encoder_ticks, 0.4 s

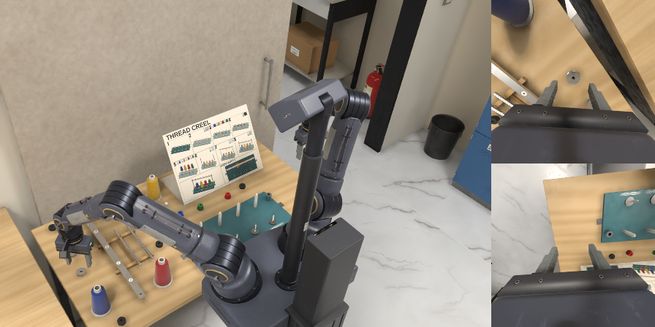R joints 4 9 -28 106 -16 57 -23, 351 -422 222, 0 0 -100, 0 100 0, 60. L joints 33 45 -2 75 -20 50 -67, 486 493 60, 0 0 -100, 70 71 0, 60. Torso joints 575. Base. Camera -654 777 1436, 58 -51 -64, -62 -78 7
2089,2148,1729,3257,1870,2692,1781,60,2419,2564,2028,2901,1822,2618,1287,60,575,0,0,2048

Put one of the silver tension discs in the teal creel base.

2089,2148,1729,3257,1870,2692,1781,60,2427,2611,2022,2901,1812,2566,1291,60,575,0,0,2048
